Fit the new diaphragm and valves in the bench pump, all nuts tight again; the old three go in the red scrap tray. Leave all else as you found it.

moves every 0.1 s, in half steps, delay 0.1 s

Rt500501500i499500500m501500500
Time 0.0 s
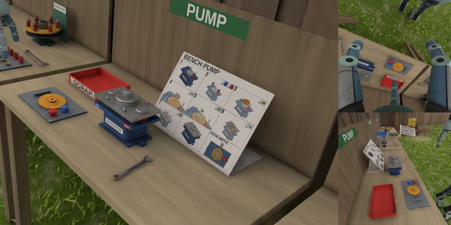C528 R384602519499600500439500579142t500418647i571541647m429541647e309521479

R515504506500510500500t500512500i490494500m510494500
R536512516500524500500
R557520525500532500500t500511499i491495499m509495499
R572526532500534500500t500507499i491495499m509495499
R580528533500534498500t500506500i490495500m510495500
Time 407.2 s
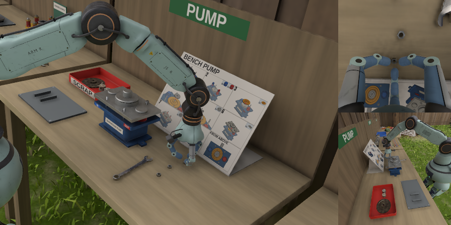C528 R534685514500600500476500597022t500481633i516509633m484509633e463573504

R500514498
R500512500
hold
hold
Rt500505500i496498500m504498500
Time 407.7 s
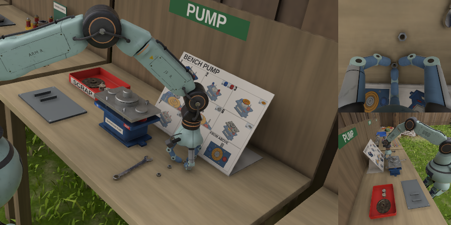C528 R534687513500600500476500597021t500482632i516509632m484509632e463574504

hold
Rt500505500m504498500
Rt500504500i496498500m504498500
Rt500503501m504498501
Rt500499501i496498501m500500501
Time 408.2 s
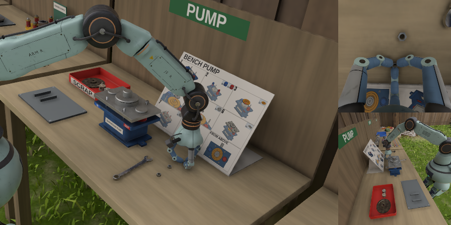C528 R534687514500600500476500597010t500488633i512507632m489507633e463574504

Rt500501499i497498498m503498498
Rt500504496i493496494m507496494
Rt500508494i491495492m511494491
Rm510494493
Rt500506496i492495494m509495494
hold
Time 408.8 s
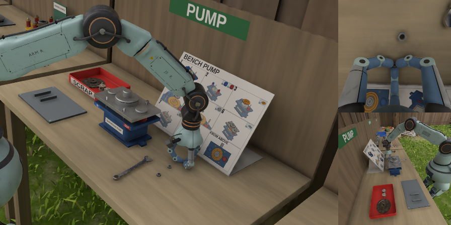C528 R534688514500600500476500597008t500488631i510506631m489506631e463574504

hold
R500494500
R500486500
R500472500500492500500
R498460500500484500500
R495440505500482500500
R489420509498482500500
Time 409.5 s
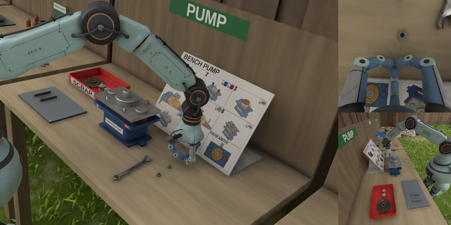C528 R533678514500600501467500595008t500488631i510506631m489506631e460568504

R482408518498480500500
R473404529500480500500
R463408541500480500500
R453418548500480502500
R446430557500482502500
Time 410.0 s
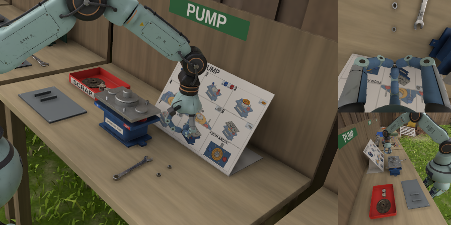C528 R525654523501600500450500587008t500488631i510506631m489506631e448552507

R441442566500482502500
R434454572500480500500
R430466575500480500500
R429474577500480502500
R429482579500480502500
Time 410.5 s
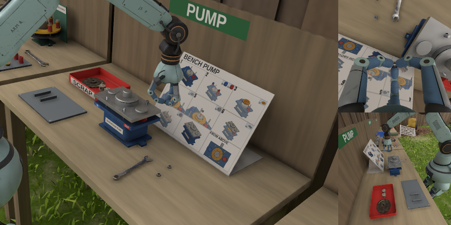C528 R509643540501600500437501578008t500488631i510506631m489506631e433541513

R429490579500482502500
R427494579500482502500
R427502579500480502500
R429510577500480500500
R439524566502482500500
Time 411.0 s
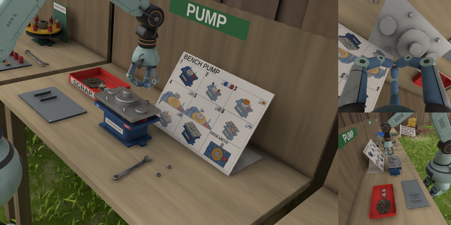C528 R489641561500600499424501565008t500488631i510506631m489506631e423538519

R452534554502482502500
R472538532500484502500
R488536514500486500500
R498520504502492500500
R500506500
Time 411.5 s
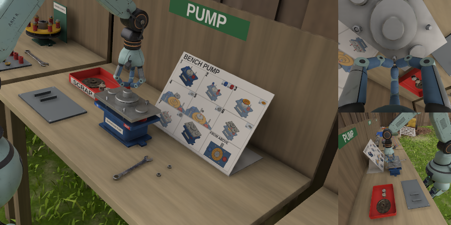C528 R479650571500600500415500552008t500488631i510506631m489506631e423539524

Rm508494494
hold
R500502500
R500508500t500504498i494496496m506495496
R500514500i495497496m506496496
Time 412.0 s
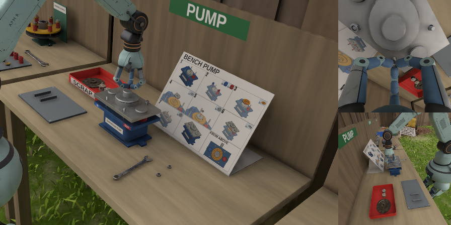C528 R479651571500600500415500552008t500488631i510506631m489506631e423540524

R502514500t500503498i496497497m505496497
R502510502i496498497
Rm504497497
R498502502t500503498
R496502500
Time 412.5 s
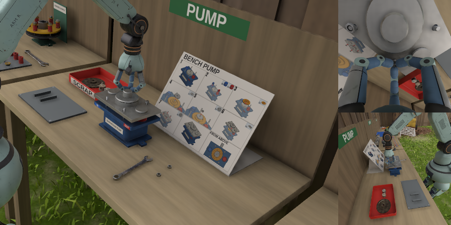C528 R480653571500600500415500552008t500488632i510506631m489505632e424541524

R496502498i497498498m504498498
hold
R500502496m503498498
Ri498498499
R504502498
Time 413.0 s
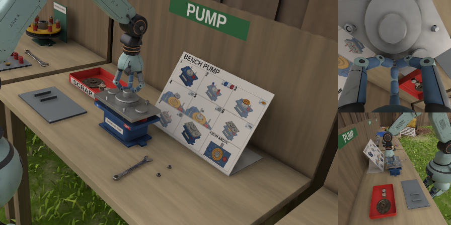C528 R479653570500600500415500553009t500487632i510505631m489506632e424540524

R504502500t500503499i499499499m502497498
R504502502t500502499i499499499
R502502504m502497498
hold
R498502502m502499499
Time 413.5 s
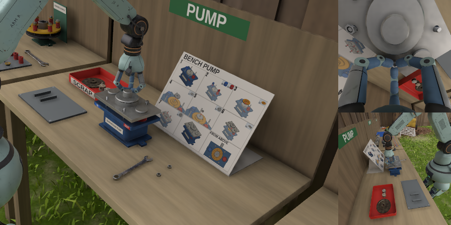C528 R480653570500600500415500552009t500488632i511506632m489505632e424541525

R498502500
R498498498
R498492500i498499499
R498486500
R500484500
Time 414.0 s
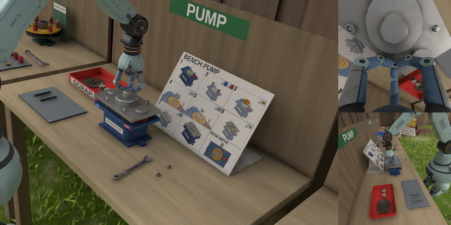C528 R479652571500600500415500552009t500488632i511505632m489506632e424540524

hold
R500498500
hold
hold
R500504500
R500508500
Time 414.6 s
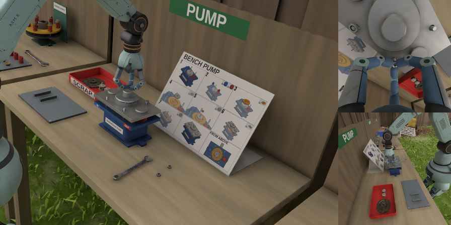C528 R479651571500600500415500552009t500488632i511505632m489506632e423540524

R502510502
R504508503
R500506504
R496504502
R496504500i497499498m503498498
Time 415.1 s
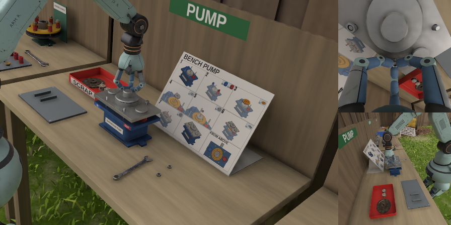C528 R479653571500600500415500552009t500488632i511506631m489506632e424540524

R496504500t500503498i496498498
R498502496
R499502494
R502502496
R504502498
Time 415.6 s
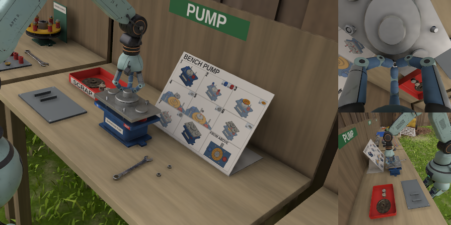C528 R479653570500600500415500553009t500488631i511506632m489506632e424540524

R506502499
R506502501
R505502505
R503502506
R498502502t500501500
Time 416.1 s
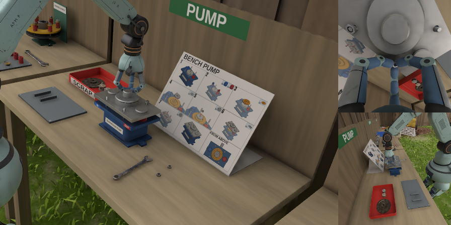C528 R480653571500600500415500553009t500489631i512506632m489506632e425541525

R496502500
R496498500m503499499
R498492500t500502499i496499497
R498488500t500503498m504499498
R500486500
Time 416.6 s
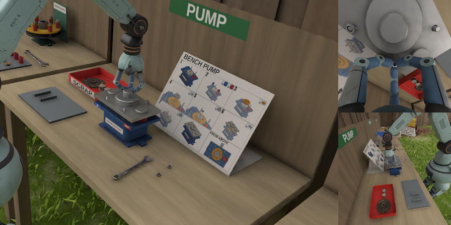C528 R479652571500600500415500552009t500488632i511506632m489506632e424540524

R500490500i496498497
hold
hold
Rt500502499
hold
R502504500
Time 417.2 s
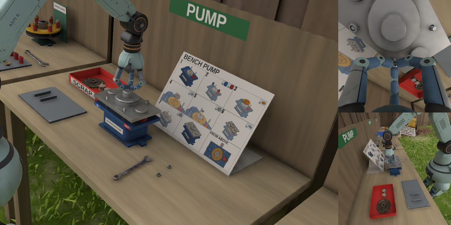C528 R479651571500600500415500552008t500488632i511506632m489506632e423540524

R504506500
R502504502
R498502502i497498497m503499498
R498502500t500501500i498498498m502500499
R498502498
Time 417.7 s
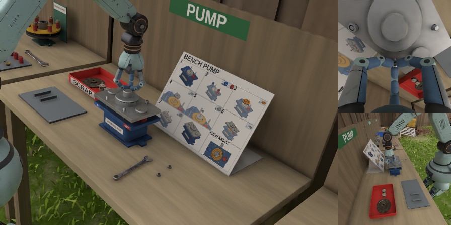C528 R480652571500600500415500552009t500488632i511506632m489506632e424540524

hold
R500502498t500501499
R502502498
R502502498
R502502500m501499499
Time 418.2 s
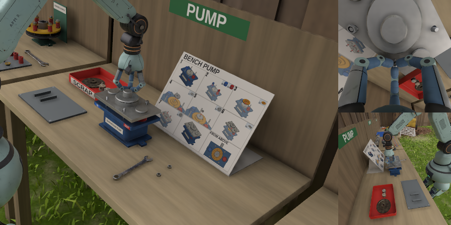C528 R480652570500600500415500553009t500488632i511506632m490506632e424540524

R502502502
hold
R500502502
R500504502
R498506500
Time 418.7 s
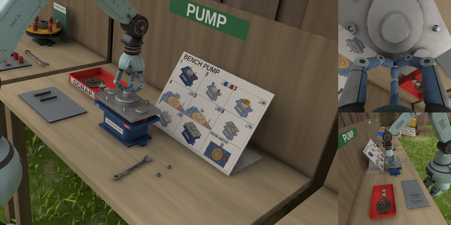C528 R480653571500600500415500552009t500488632i511506632m489506632e424541524

R498506500
R500504500
hold
Ri497499498m502499499
Rt500502499i497498498m503499499
Ri496498497m503499498
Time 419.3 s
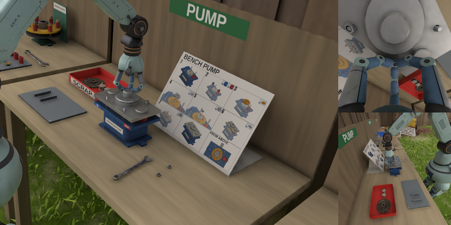C528 R480654571500600500415500552009t500488632i511506631m489506632e424541525

Ri497498498m503499499
Rt500501500i499499500m501500500
Rt500499500i501501500m499501500
Rt500496500i503502500m497502500
hold
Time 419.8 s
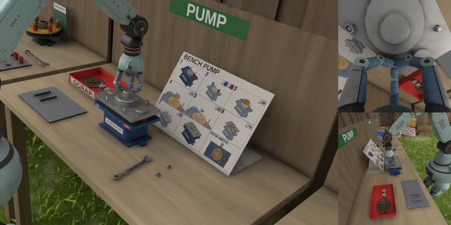C528 R480654571500600500415500552010t500487632i511506631m489506632e425541525

R500502500
Ri502501501m498501501
Rt500499501
Ri501501501
Rt500499501
Rm499501500
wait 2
Rt500505500i496498500m504498500
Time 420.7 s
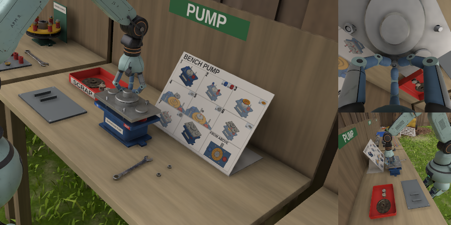C528 R480654571500600500415500552018t500483633i515508632m485509632e425541525

hold
Rt500505500
Rt500499500i496498500m504497500
Ri496498500m500499500
Rt500502498i498499498m502499498
Rt500506497i496498496m505498496
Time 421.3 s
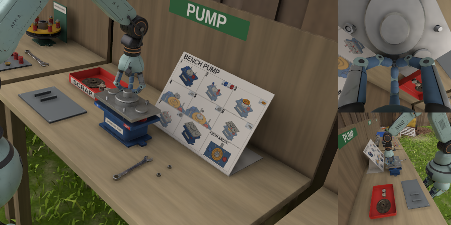C528 R480654570500600500415500552010t500486633i510506632m488506632e425541525

Rt500505498i498499497m504498497
R500500500
Rt500502499
Ri497498498
R500502500
R500498500
R498492500
R498486500
R500484500t500503498
R500486500i499499500
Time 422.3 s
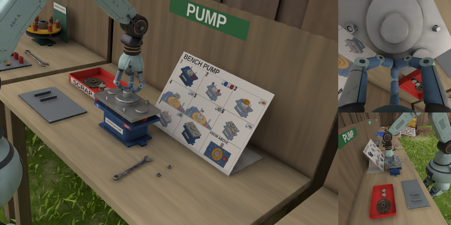C528 R480652570500600500415500552005t500488632i508505630m491505631e424540524

Rt500502499i499499500m502499500
Rt500503502i499499503m502499503
Ri498499502
Rt500503502i497499502m503499502
R500490498500508500500t500490500i509505500m491505500
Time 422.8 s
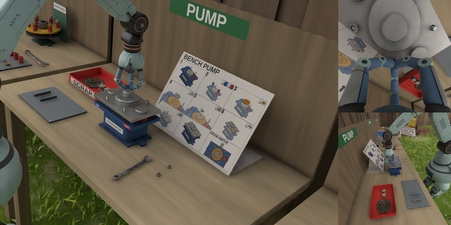C528 R480651571500600500415500552001t500492633i507504633m493504633e423540524

R500472498500522500500
R505456487500536500500
R512448468500544500500
R523458443500550500500
R535480419500550502500
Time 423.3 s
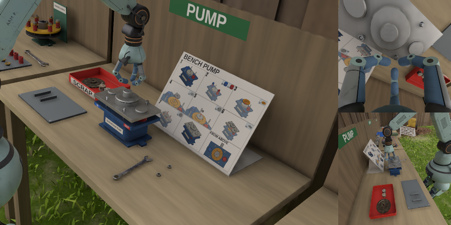C528 R482641566501600500433500575021t500482633i516509633m484509633e420536518

R539498407500548502500
R541502404500548500500
R539502403498550500500
R539504403498550500500
R541508404498550498500
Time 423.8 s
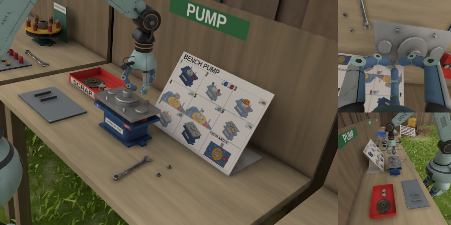C528 R492640541499600500474500597021t500482633i516509633m484509633e423534509

R539514407500548498500
R537520407500548500500
R539524407498550500500
R539532409498548500500
R536544413500548500500
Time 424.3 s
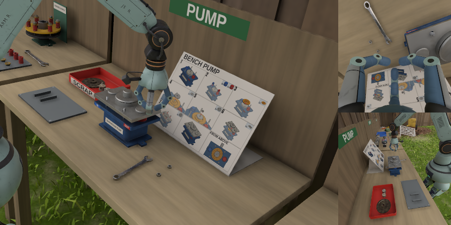C528 R504646513500600500525500597021t500482633i516509633m484509633e431537502

R531556422500548498500
R530566430498550498500
R523576443498550500500
R517584458500548500500
R511580474500548498500
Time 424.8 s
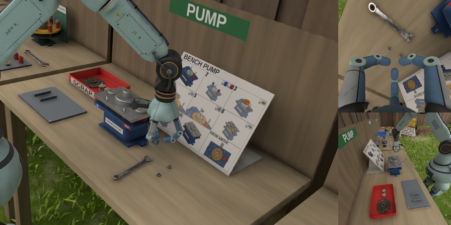C528 R512665496499600500566500575021t500482633i516509633m484509633e445547496

R507566487500548498500
R502544496500538498500
R500520498
R500504500500504500500
hold
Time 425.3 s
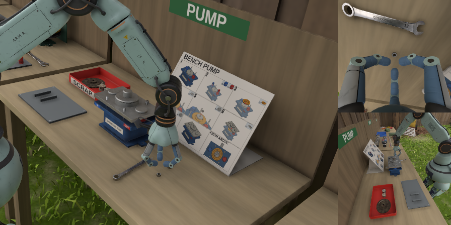C528 R512675494500600500583500555021t500482633i516509633m484509633e450552495

hold
R498522500
R498542500
R500546500
R500538498
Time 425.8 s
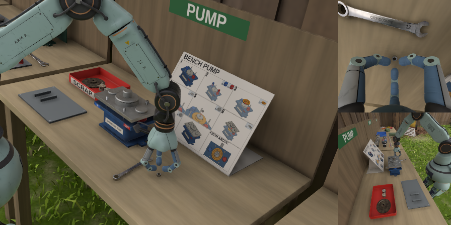C528 R512683494500600500583500555021t500482633i516509633m484509633e453556495

R498526498
R500518500
R500514500
R500512500
hold
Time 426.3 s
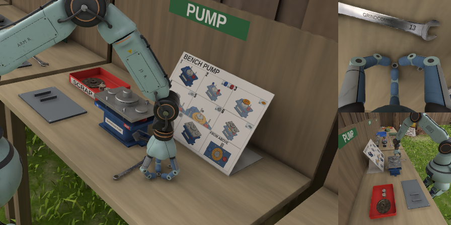C528 R512687494500600500583500555021t500482632i516509632m484509632e455558495

hold
Rt500505500i496498500m504498500
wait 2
Rt500503501i496498501m504498501
Rt500503501
Rt500503501i496498501m501499501
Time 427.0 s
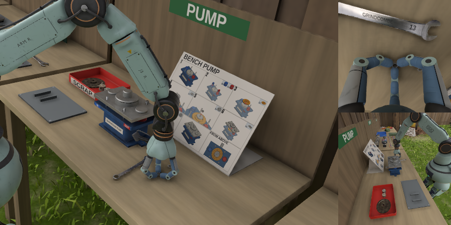C528 R512687494500600500583500555011t500487632i512507632m488507632e455558495

Rt500500499i498499498m502499498
Rt500503497i494497495m506496495
Rt500506495i491495492m510494492
hold
Rm509495494
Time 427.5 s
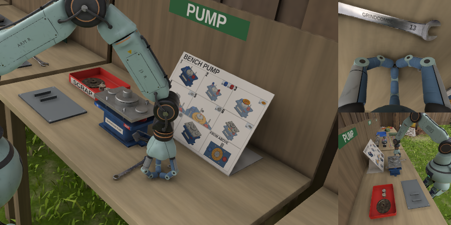C528 R512687494500600500583500555008t500489631i511506631m489506631e455558495

R500504500
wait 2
R500496500
R500488500500498500500
R498474500500488500500
R498460500500478500500
R497442504500472500500
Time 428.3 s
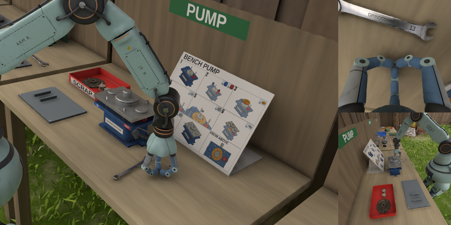C528 R512681494500600500576500565008t500489631i511506631m489506631e452555495

R495422509500470500500
R486410516500472500500
R479404525500472500500
R470408536498470502500
R464414549498470502500
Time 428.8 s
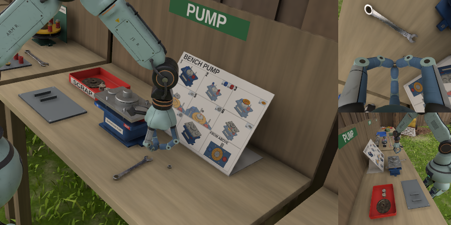C528 R507659499500600500558500581008t500489631i511506631m489506631e438542497

R455428560500472502500
R448442569500472502500
R442458573500472500500
R439472578500472500500
R436484584500470502500
